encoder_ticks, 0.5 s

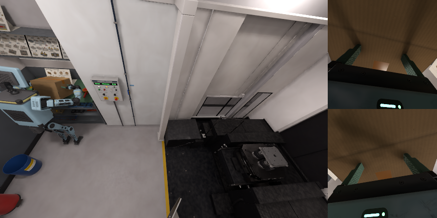R joints 60 46 -50 83 -26 64 -63, 503 -152 1118, -1 100 6, -91 -3 40, 110. L joints 53 53 -41 87 -26 66 -63, 486 220 1123, 6 -100 5, 92 4 -39, 110. Torso joints 504. Base. Camera -857 -1748 2476, 63 -5 -78, 5 -99 11
2734,2568,1475,2994,1752,2771,1326,110,2646,2655,1583,3033,1752,2804,1330,110,504,0,0,2048

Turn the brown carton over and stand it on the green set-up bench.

2770,2569,1427,2994,1794,2735,1546,110,2658,2686,1545,3069,1796,2720,1551,110,504,0,0,2048
